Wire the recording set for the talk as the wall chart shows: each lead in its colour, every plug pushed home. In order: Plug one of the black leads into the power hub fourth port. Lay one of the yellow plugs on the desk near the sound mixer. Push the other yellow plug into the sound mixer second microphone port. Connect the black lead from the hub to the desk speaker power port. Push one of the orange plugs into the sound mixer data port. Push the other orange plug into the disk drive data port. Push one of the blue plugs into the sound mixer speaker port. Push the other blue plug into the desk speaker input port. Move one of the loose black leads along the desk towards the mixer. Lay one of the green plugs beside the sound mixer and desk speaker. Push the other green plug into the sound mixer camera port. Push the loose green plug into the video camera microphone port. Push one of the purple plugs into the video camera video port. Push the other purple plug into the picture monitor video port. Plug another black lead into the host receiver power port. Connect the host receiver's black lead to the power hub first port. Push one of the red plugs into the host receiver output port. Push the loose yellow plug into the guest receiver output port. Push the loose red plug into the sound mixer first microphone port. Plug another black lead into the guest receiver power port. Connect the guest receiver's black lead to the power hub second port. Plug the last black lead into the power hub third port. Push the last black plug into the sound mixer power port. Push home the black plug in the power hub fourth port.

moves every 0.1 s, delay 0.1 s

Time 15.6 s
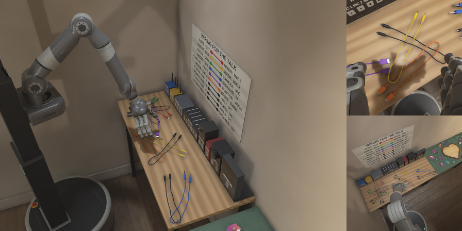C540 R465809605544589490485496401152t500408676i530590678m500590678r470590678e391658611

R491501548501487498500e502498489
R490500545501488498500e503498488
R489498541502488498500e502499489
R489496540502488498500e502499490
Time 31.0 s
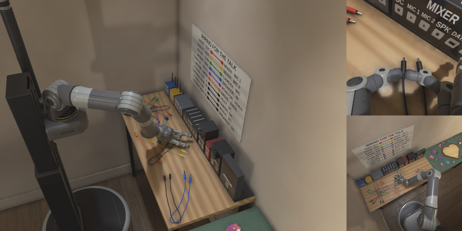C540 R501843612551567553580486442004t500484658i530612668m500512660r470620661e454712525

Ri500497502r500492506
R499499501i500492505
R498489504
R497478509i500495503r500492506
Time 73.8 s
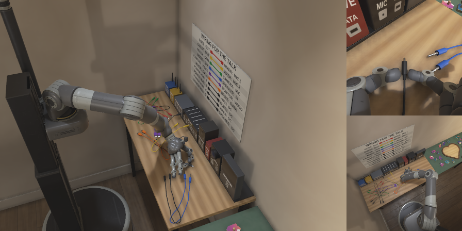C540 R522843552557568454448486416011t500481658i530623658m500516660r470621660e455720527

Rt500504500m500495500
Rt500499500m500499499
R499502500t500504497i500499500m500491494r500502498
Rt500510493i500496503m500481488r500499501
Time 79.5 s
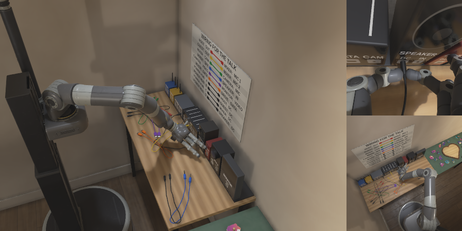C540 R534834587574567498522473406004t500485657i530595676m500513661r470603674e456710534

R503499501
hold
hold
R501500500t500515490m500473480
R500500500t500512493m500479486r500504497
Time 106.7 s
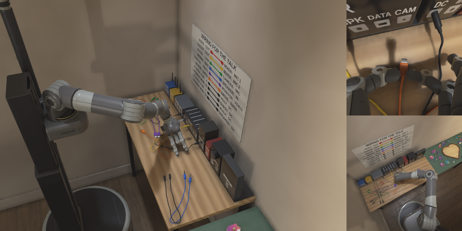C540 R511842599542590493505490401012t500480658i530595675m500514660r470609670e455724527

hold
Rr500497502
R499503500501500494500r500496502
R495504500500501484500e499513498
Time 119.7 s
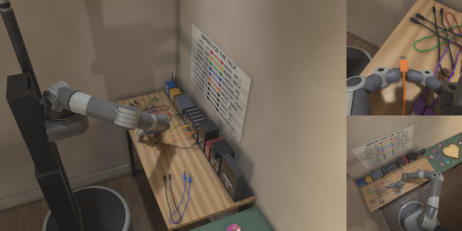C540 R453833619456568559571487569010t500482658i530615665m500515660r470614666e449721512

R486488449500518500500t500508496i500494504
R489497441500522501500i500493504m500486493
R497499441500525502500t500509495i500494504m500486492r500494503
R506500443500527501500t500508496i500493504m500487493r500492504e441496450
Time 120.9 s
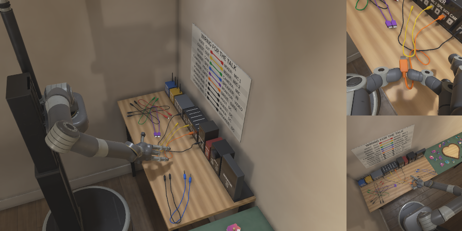C540 R471824558533568565592490463009t500483658i530597676m500515661r470596676e395707467

R545499490500527500500i500502499m500478486r500503499
R546499494500526500500t500514491m500477485r500503499
R549499498499525499500i500502499
R552499502499524499500
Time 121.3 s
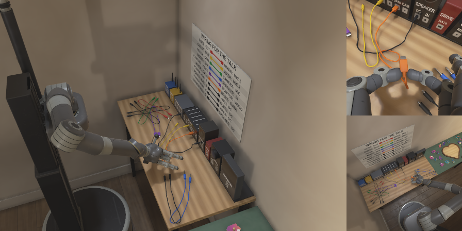C540 R491823552556569547570492429009t500483658i530599675m500515661r470599674e402708469

R555500507500523500500t500515491i500499500m500475484r500499500
R557501513500521500500
R556504518499518499500t500516490m500474483r500498501
R550511519499511499500t500517489i500499501m500474482r500498501e542517534
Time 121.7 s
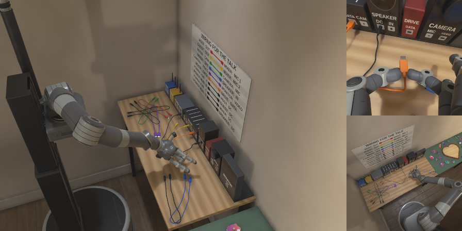C540 R515824553568569525541493409009t500483658i530598675m500515661r470599674e420710480

R543518518499505499500e533521529
R532519514i500497501m500473481r500498501e524522522
R522516511e516517516
R511509507e507511507
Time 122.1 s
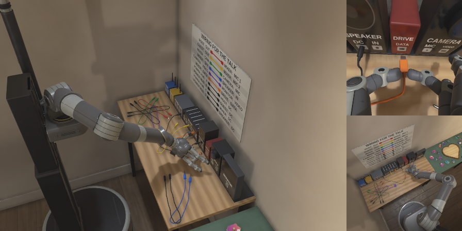C540 R534831559571569517531492405009t500483658i530597675m500515661r470597675e435718492

R503503504
Rr500498500
Rt500514491i500498501m500477485r500497501
Rt500511493i500495502m500482489r500494502
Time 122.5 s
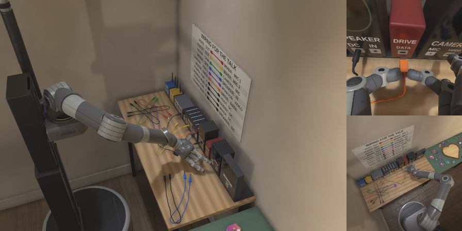C540 R537833560571568517531491405009t500483658i530595676m500515661r470595676e437721494

Rt500508495i500496502m500486492r500497502
Ri500499501r500499501
R500500502i500502500r500502499
hold
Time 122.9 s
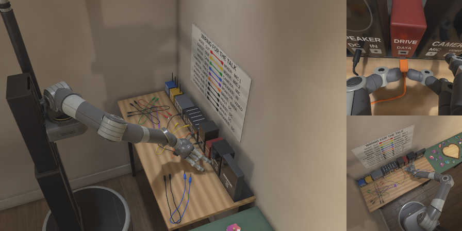C540 R537833561571568517531491405009t500483658i530592677m500515661r470592678e437721494

hold
hold
hold
R500499500
Ri500501499r500501500
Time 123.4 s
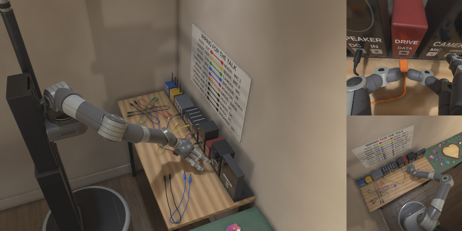C540 R537833561571568517531491405009t500483658i530594677m500515661r470593677e437721494

hold
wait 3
R500500499
hold
hold
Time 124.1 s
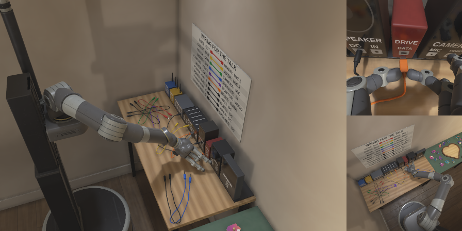C540 R537833561571568517531491405009t500483658i530594676m500515661r470594677e437721494

hold
R501502501500502501500
R502504502500504501500
R503503502499504501500t500509494m500485491
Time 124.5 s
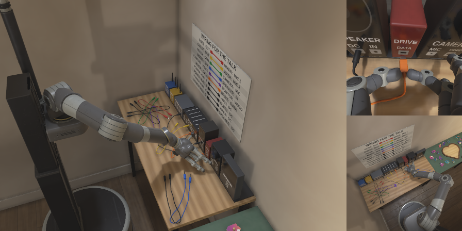C540 R537833561571569516529492405009t500483658i530594676m500515661r470594677e438721495

R504501501t500509495
R504500501500501500500
R504501502m500486492
R505500502
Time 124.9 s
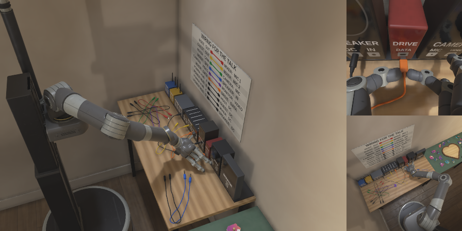C540 R539834562571569513526491404009t500483658i530594676m500515661r470594677e440721498

R506500502
hold
R502499501m500485491
Rt500511493m500482489
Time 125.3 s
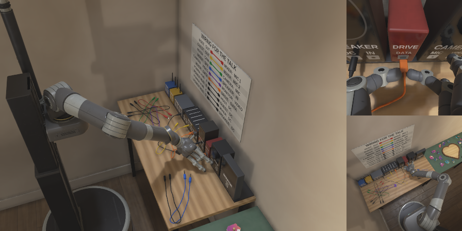C540 R540834562571569513526492404009t500483658i530594676m500515661r470594677e441721499

Rt500513492m500480487
Rt500515490m500476484
Rt500517489m500474482
R502499501m500473481
R504499501
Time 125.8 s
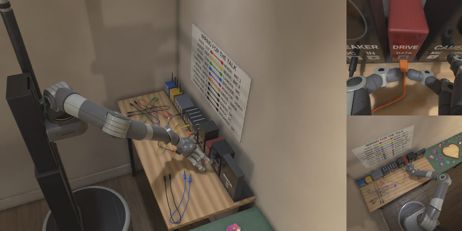C540 R540834562571569513526492404009t500483658i530594676m500515661r470594677e441721499

R506500502
R508501503
R510501504
R510501504
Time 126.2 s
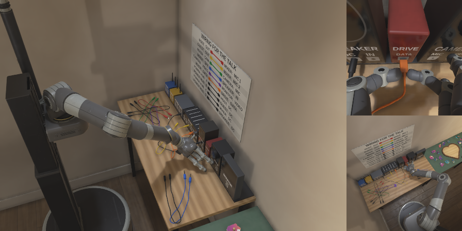C540 R542834563571569513526491404009t500483658i530594676m500515661r470594677e442721501

R508501503
R508501502
hold
R505500501
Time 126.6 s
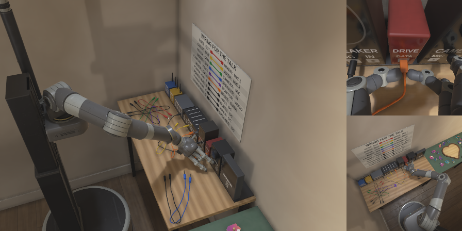C540 R542834563571569513526492404010t500483658i530595676m500516661r470594677e442721501

R503499501
R502500501
hold
hold
R501500501
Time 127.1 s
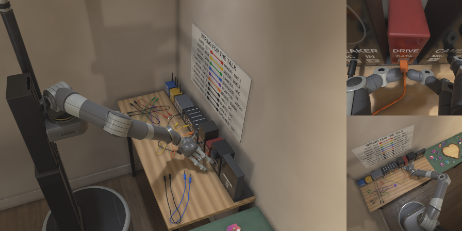C540 R542834563571569513526491404009t500483658i530595676m500516661r470594677e442721501

R499500500t500513492m500478487
Rt500505497m500492496
Rt500499500m500501500
Rt500498500m500502500
Rt500496500m500504500
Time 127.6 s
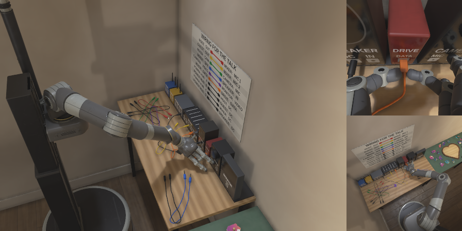C540 R542834563571569513526491404010t500483658i530595676m500516661r470594677e442721500

Rt500495500i500502499m500505500r500502499
Rt500495500i500515492r500516492
R500500500t500497500i500517491m500502499r500517491
Ri500516490r500516490
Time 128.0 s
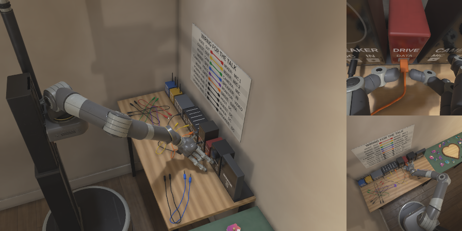C540 R542834563571569513526491404018t500479658i530599674m500520661r470599675e442721500

Ri500515489r500513490
Ri500513490r500513490
Rr500510492
Ri500505496r500506495
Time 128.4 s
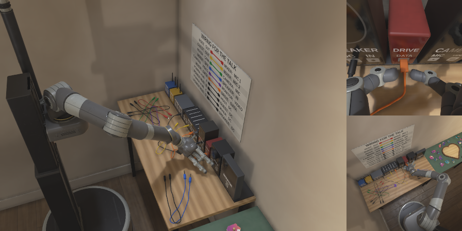C540 R542834563571569513526491404020t500477658i530619661m500521660r470618662e442721500

hold
hold
R493492496500499501500
R485484490499497501500
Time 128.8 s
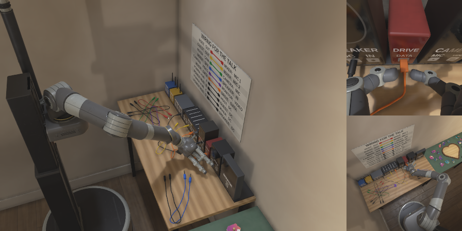C540 R541833562570570514527491404021t500477658i530624657m500521660r470624657e441719499

R476482481498491503500
R469485475497486506500t500503500m500497500
R469488472495483507500t500504498i500498501m500494497r500498502
R470491472495482507500t500503500i500501500m500497500r500501500
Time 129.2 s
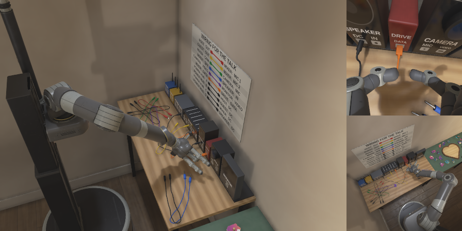C540 R530827554564574520541489410018t500478658i530624657m500519660r470624657e435707495

R472494472494481508500t500505498i500498502m500493497r500498502
R474496472493480508500t500500501i500502499m500501502r500501499
R478497472492479507500m500502501
R480499471491477507500
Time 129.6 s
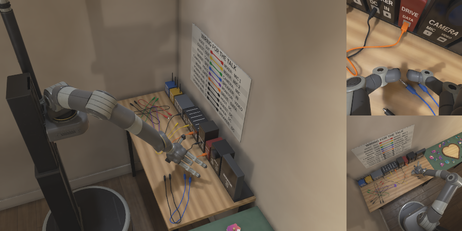C540 R517825542549582529567486427011t500481657i530624657m500515659r470622659e430691495

R484500470490475507500
R489502472488474506500
R496505476487475504500
R502507481488475503500
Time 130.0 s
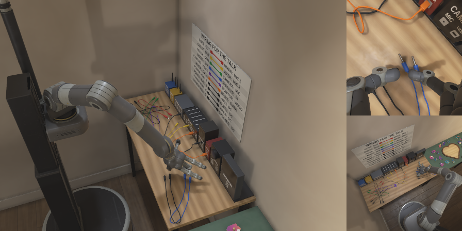C540 R511826529531590530590483459014t500480658i530625657m500518660r470622659e431683501

R507510486488476502500
R511512490489479500500
R511515497492485500500
R509515502495492500500
